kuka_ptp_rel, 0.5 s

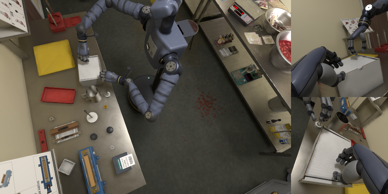R joints 79 53 -87 92 -75 52 143, 561 -197 1010, 0 1 -100, 39 92 1, 27, tips 14 26 124, 21 68 125, 4 68 125, -13 69 121, -27 70 109. L joints 55 42 -96 120 -41 -41 123, 474 -28 1008, 39 -67 -64, -71 22 -67, 16, tips 16 -34 122, 21 -63 124, 4 -67 124, -13 -69 121, -28 -71 109. Torso joints 776. Base. Camera 493 570 2062, -22 -27 -94, -92 37 11

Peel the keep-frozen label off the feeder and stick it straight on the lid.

R: PTP_REL {A1 1.61, A2 -1.04, A3 0.37, A4 -7.02, A5 3.20, A6 6.42, A7 -1.45}
R: GRIP(28.1)
L: PTP_REL {A1 -5.70, A2 16.30, A3 15.30, A4 -4.40, A5 -17.54, A6 27.86, A7 17.90}
L: GRIP(27.9)
L: SET_thumb({thumb_x -0.7, thumb_y 8.2, thumb_z 2.4})
L: SET_index({index_x 0.0, index_y -5.2, index_z 1.7})
L: SET_middle({middle_x 0.0, middle_y -1.5, middle_z 0.7})
